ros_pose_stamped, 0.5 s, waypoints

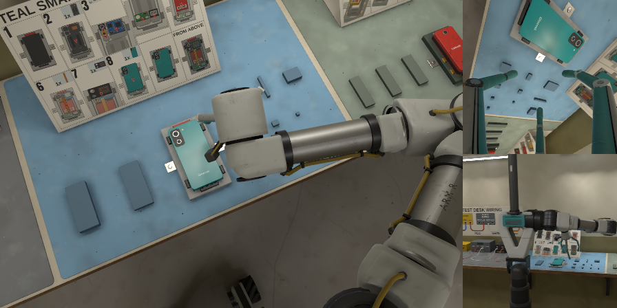R 487 -258 92, 34 -15 -93, 94 1 34, 111, tips 0 -62 199, 53 31 200, -53 31 199. Base. Camera 114 -80 993, 33 -14 -93, -42 -91 -1
pose: {position: {x: 0.4867, y: -0.2579, z: 0.0921}, orientation: {x: 0.699, y: 0.689, z: 0.070, w: 0.175}}
gripper: {position: 0.1105}
thumb: {thumb_x: 0.0000, thumb_y: -0.0616, thumb_z: 0.1993}
index: {index_x: 0.0535, index_y: 0.0307, index_z: 0.1996}
middle: {middle_x: -0.0535, middle_y: 0.0308, middle_z: 0.1993}
base: {forward: 0.0000, left: 0.0000, turn_left: 0.000}

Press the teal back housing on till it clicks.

pose: {position: {x: 0.4868, y: -0.2769, z: 0.0937}, orientation: {x: 0.693, y: 0.684, z: 0.082, w: 0.211}}
gripper: {position: 0.1109}
thumb: {thumb_x: 0.0000, thumb_y: -0.0620, thumb_z: 0.1994}
index: {index_x: 0.0536, index_y: 0.0305, index_z: 0.1998}
middle: {middle_x: -0.0535, middle_y: 0.0307, middle_z: 0.1992}
base: {forward: -0.0001, left: 0.0001, turn_left: 0.000}
